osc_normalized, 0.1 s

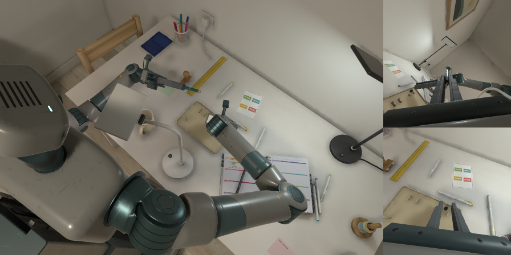R 603 -186 55, 54 5 -84, 9 -100 0, 27. L 568 33 212, 7 -96 26, -52 19 84, 12. Base. Camera 61 -329 1120, 37 22 -90, 53 -85 1

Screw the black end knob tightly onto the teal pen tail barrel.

[0.004, 0.002, -0.060, -0.003, 0.000, 0.005, 0.71, 0.000, 0.000, 0.000, 0.000, 0.000, 0.000, 1.00, 0.000, 0.000, 0.000]
